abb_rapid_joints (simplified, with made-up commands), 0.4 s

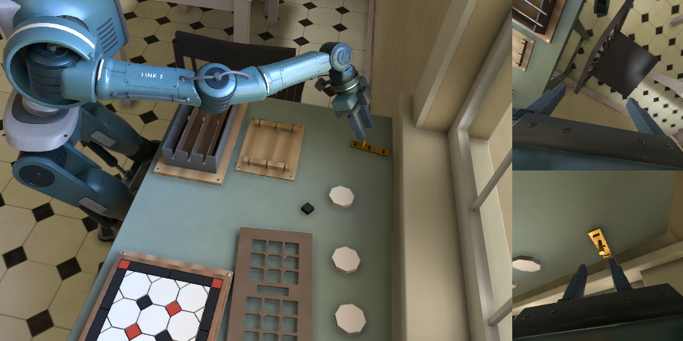R joints 79 7 -69 31 -141 75 -116, 730 -215 874, 43 -32 -84, 61 79 1, 40. L joints 117 34 -102 79 -69 98 -136, 515 195 1064, 0 0 -100, 0 100 0, 110. Torso joints 328. Base. Camera 318 -991 1658, 12 64 -76, 99 -13 4
T_ROB_R: MoveAbsJ [79.3,6.7,-69.0,31.5,-140.9,74.6,-116.1], v10, fine, tool0;
T_ROB_R: g_MoveTo 39.9;
T_ROB_L: MoveAbsJ [117.2,34.4,-101.7,79.3,-68.8,98.2,-135.7], v10, fine, tool0;
T_ROB_L: g_MoveTo 110.0;
Set_torso [328.2];
Set_base [0.0,0.0,0.0];

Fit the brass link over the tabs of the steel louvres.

T_ROB_R: MoveAbsJ [84.4,-6.4,-61.0,3.8,-145.3,64.6,-126.0], v300, fine, tool0;
T_ROB_L: MoveAbsJ [117.4,34.2,-101.6,79.0,-68.7,98.5,-135.8], v10, fine, tool0;
Set_torso [325.6];
Set_base [-0.1,0.0,0.0];
